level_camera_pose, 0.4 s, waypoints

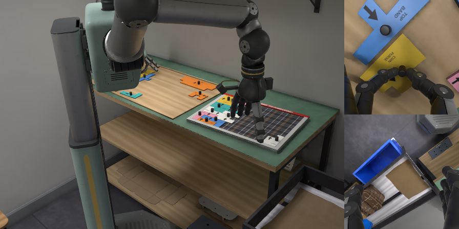R 193 533 907, 0 100 0, -20 0 98, 126, tips 0 -75 145, 23 74 147, 0 74 147, -23 74 147. L -230 838 2120, 1 100 0, -100 1 5, 9, tips 0 15 145, 23 -98 133, 0 -12 146, -23 -102 130. Base. Camera 873, -2 48 88, 100 5 0
R548633477500600500480500598126t500500500i500500500m500500500r500500500 L442710780501600500400501505009t500500500i500500500m500500500r500500500 B500500500

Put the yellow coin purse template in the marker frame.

L442706780501600500400501505000t500478489i500507505m500532480r500511509
